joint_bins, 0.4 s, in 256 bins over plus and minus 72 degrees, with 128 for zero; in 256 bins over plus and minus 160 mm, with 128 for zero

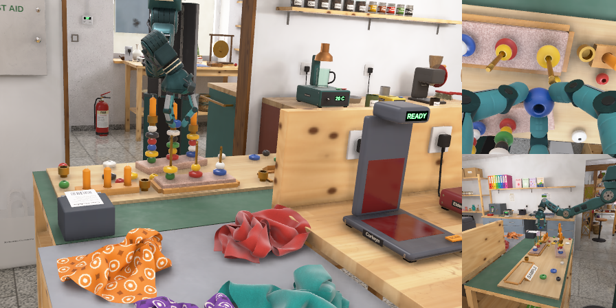R joints -10 59 57 43 -108 110, 624 167 219, -1 0 -100, 12 -99 0, 24, tips 0 -21 152, 17 10 152, -18 11 151. Torso joints 735. Base. Camera 2102 446 525, -96 -7 -26, -9 99 6

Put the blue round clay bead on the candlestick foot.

129 130 119 126 131 121 16 128 126 130 130 130 130 126 129 130 128 128 128 128
